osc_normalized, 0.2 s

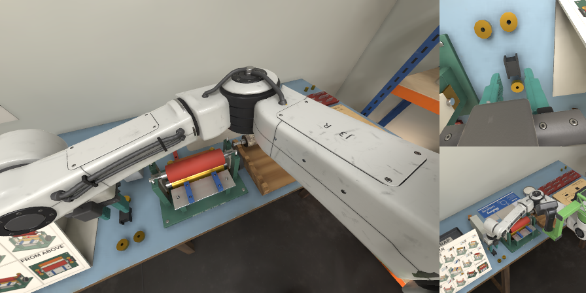R 738 358 65, 0 0 -100, 4 100 0, 35. Base. Head -25 50. Camera 512 162 466, 58 -27 -76, -43 -91 0

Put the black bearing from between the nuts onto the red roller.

[0.001, 0.001, -0.079, 0.000, 0.000, 0.000, 0.25, 0.000, 0.000, 0.000, 0.000, 0.000]
